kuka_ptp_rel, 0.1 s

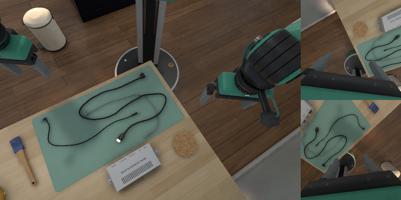R joints 105 50 -93 98 -78 98 -133, 593 -280 300, -2 0 -100, 2 -100 0, 69. L joints 99 47 -89 96 -83 97 -130, 614 260 270, 0 0 -100, 0 -100 0, 110. Torso joints 682. Camera 808 50 706, -38 0 -93, -9 100 4

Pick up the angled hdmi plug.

R: PTP_REL {A1 -1.30, A2 -1.19, A3 -0.11, A4 1.83, A5 0.76, A6 -0.24, A7 0.92}
R: GRIP(29.9)
